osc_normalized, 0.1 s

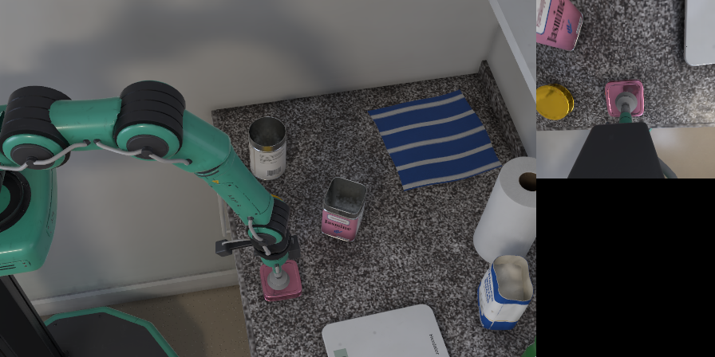R 527 -61 918, 8 5 -100, 0 -100 -5, 40. Camera 410 -731 2327, 8 54 -84, 99 -17 -1

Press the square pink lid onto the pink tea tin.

[0.001, 0.000, -0.004, 0.000, 0.000, 0.000, -1.00]
